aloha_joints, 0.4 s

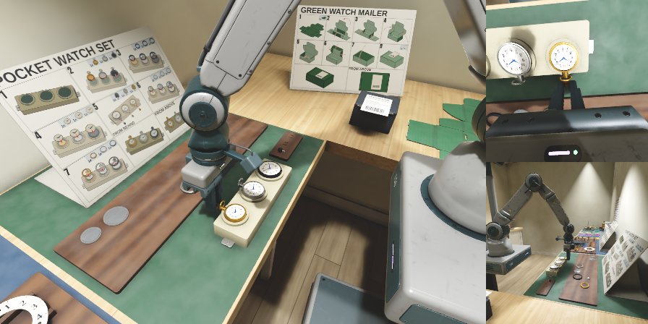R joints -13 37 5 113 -6 31 26, 506 139 44, 0 0 -100, 7 100 0, 10. Torso joints 576. Base. Camera 300 467 468, 31 -71 -64, -91 -41 2
[-0.229, 0.639, 0.091, 1.972, -0.102, 0.535, 0.457, 0.09, 0.576, 0.000, 0.000, 0.000]

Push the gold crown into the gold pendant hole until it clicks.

[-0.232, 0.633, 0.091, 1.985, -0.102, 0.529, 0.460, 0.00, 0.576, 0.000, 0.000, 0.000]
